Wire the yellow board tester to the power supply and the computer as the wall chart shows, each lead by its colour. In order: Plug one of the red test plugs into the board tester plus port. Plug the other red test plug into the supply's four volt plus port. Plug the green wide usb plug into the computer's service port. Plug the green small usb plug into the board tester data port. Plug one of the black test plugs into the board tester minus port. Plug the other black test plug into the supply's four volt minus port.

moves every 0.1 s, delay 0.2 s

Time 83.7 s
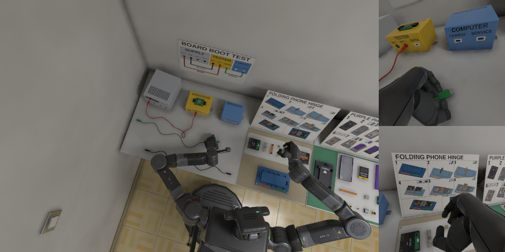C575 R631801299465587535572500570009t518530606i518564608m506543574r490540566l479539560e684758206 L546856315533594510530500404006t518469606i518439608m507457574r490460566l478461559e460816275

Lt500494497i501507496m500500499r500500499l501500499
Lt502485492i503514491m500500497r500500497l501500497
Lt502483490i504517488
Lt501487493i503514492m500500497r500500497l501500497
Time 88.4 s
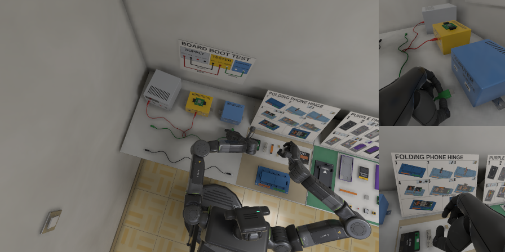C575 R631801299465587535572500570009t518530606i518564608m506543574r490540566l479539560e684758206 L573849334512588546597500474005t518467606i519440608m507455562r490457556l478458551e517794294

L503495512490500504500
L502496511492500503500
L501497507496500502500
L500498505
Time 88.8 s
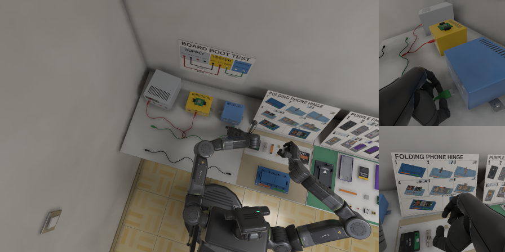C575 R632801299465587535572500570009t518530606i518564608m506543574r490540566l479539560e684758206 L574847338507593535597502474005t518467606i519440608m507455562r490457556l478458551e522790293

hold
hold
hold
hold
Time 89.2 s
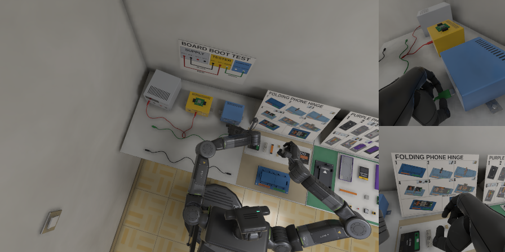C575 R631801299465587535572500570009t518530606i518564608m506543574r490540566l479539560e684758206 L574847340506594534597503474005t518467606i519440608m507455562r490457556l478458551e523790293

hold
L499500501
L499501502
L499501502
L499499501
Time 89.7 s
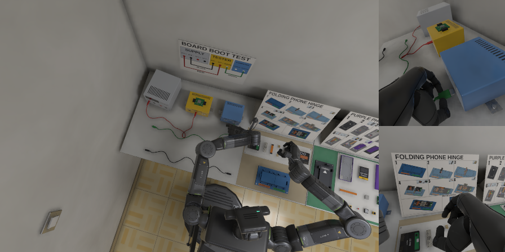C575 R631801299465587535572500570009t518530606i518564608m506543574r490540566l479539560e684758206 L574848340506594534597503474005t518467606i519440608m507455562r490457556l478458551e523790293

L500497500
L500496500
L500497501
L499498501500499500500
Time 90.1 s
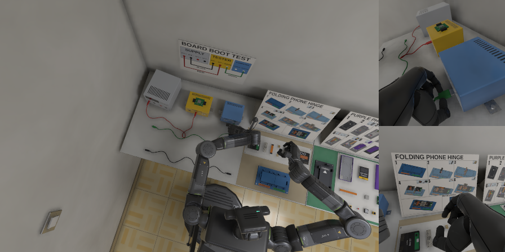C575 R631801299465587535572500570009t518530606i518564608m506543574r490540566l479539560e684758206 L575847341506594534597503474005t518467606i519440608m507455562r490457556l478458551e524790292

L501499502500496500500
L502500502500492500500
L502500502500493500500
L501500502500497500500t502491495i502512493m500500501
